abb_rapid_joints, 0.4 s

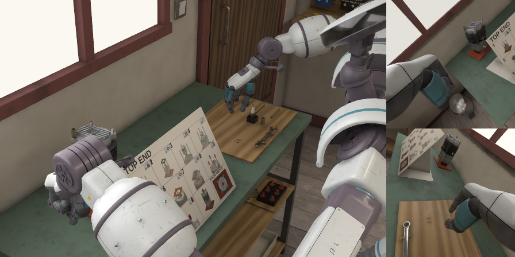R joints 81 101 -68 124 102 -37 -23, 518 -446 133, 3 3 -100, 78 63 4, 12, tips 21 35 153, 23 81 155, 9 54 93. L joints 68 73 -20 105 87 -77 -8, 678 474 286, 0 0 -100, -87 50 0, 0, tips 30 -55 100, 26 -61 154, 8 -55 93. Torso joints 427. Base. Camera 178 1207 1038, 25 -82 -51, -95 -31 3
T_ROB_R: MoveAbsJ [80.9,101.0,-68.2,124.2,102.4,-36.6,-23.2], vmax, fine, tool0;
T_ROB_R: g_MoveTo 11.5;
T_ROB_R: Set_thumb [21.3,35.5,153.3];
T_ROB_R: Set_index [23.0,80.5,154.9];
T_ROB_R: Set_middle [8.7,54.3,92.8];
T_ROB_L: MoveAbsJ [68.3,73.2,-19.9,104.7,87.1,-77.0,-7.7], vmax, fine, tool0;
T_ROB_L: g_MoveTo 0.0;
T_ROB_L: Set_thumb [29.6,-55.0,99.7];
T_ROB_L: Set_index [26.0,-60.6,154.0];
T_ROB_L: Set_middle [8.3,-54.8,93.0];
Set_torso [426.9];
Set_base [0.0,0.0,0.0];

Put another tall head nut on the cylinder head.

T_ROB_R: MoveAbsJ [84.1,108.1,-78.9,119.3,119.1,-34.7,-47.7], vmax, fine, tool0;
T_ROB_R: g_MoveTo 11.7;
T_ROB_R: Set_thumb [21.5,35.4,153.4];
T_ROB_R: Set_index [22.8,80.2,154.9];
T_ROB_R: Set_middle [8.7,54.2,92.3];
T_ROB_L: MoveAbsJ [68.4,73.0,-20.0,104.7,87.0,-77.2,-7.7], vmax, fine, tool0;
T_ROB_L: Set_thumb [29.6,-55.4,99.8];
T_ROB_L: Set_index [25.7,-59.8,154.0];
T_ROB_L: Set_middle [8.3,-54.8,92.9];
Set_base [-0.1,-0.1,0.0];
